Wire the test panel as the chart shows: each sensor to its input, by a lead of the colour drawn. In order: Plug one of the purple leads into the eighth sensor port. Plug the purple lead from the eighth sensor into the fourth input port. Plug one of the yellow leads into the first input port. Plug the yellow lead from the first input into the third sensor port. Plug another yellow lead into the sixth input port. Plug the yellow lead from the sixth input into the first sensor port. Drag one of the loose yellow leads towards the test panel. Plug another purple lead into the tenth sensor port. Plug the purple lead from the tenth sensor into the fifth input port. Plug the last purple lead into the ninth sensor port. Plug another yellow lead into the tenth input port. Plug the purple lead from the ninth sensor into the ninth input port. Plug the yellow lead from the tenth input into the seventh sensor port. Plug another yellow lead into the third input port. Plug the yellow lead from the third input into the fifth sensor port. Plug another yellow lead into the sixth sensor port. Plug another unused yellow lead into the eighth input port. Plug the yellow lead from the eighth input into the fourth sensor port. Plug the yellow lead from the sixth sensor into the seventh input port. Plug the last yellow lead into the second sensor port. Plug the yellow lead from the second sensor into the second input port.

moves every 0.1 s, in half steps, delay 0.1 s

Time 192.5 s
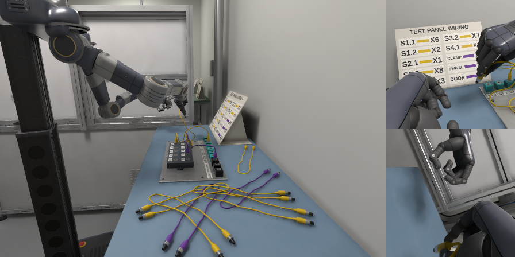C514 R483554562532588535463477590001t515535624i516558626m507545563r490542556l478542551e460512446 L450555587531581451405526484010t517470606i518435608m506456574r490460566l479461560e378546546

R566510468479558524500 L447486493556516531500
R566516468482558524500 L447488493551514527500
R567520466486556525500 L449490495544512523500
R565526466489554525500 L450492496534510516500
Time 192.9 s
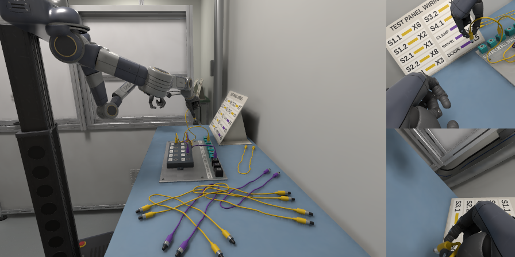C514 R498557555525597508509489599001t515535624i516558626m507545563r490542556l478542551e464504449 L438553588507599487400508501010t517470606i518435608m506456574r490460566l479461560e375547545

R562534466492548525500e499490528 L454494497522506511500
R552542471494536519500 L465498501
R542546476497526513500 L476498503
R529548483 L487498502500500500500
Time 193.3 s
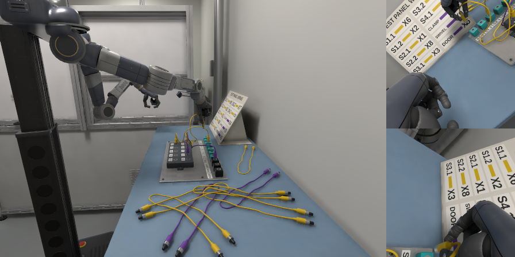C514 R510564548510599497539499592001t515535624i516558626m507545563r490542556l478542551e464502455 L430552588500600500400500506010t517470606i518435608m506456574r490460566l479461560e371548544

R515542489500504500500 L496500499
R505530494
R498516496500500500500
R497506497
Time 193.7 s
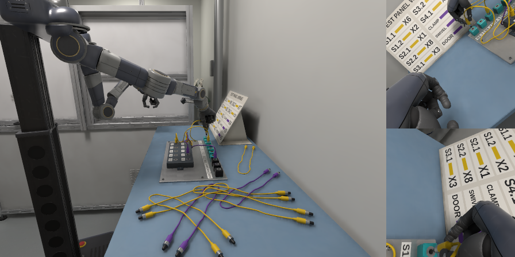C514 R514574546507600496544501590001t515535624i516558626m507545563r490542556l478542551e461506458 L428552589500600500400500506010t517470606i518435608m506456574r490460566l479461560e370548543

hold
hold
hold
R498502496506500500500
R497506495508500499500
